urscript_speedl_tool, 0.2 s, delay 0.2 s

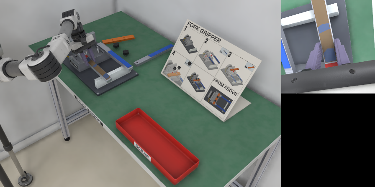R -239 850 1141, 29 94 -16, -75 13 -65, 28. Base. Camera 949, 0 68 73, 100 0 0

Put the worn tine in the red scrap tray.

speedl(in_tool([0.259, 0.023, 0.050, 0.26, -0.05, 0.05]), a=5)
rq_move(254)
set_base([0.000, 0.000, 0.00])
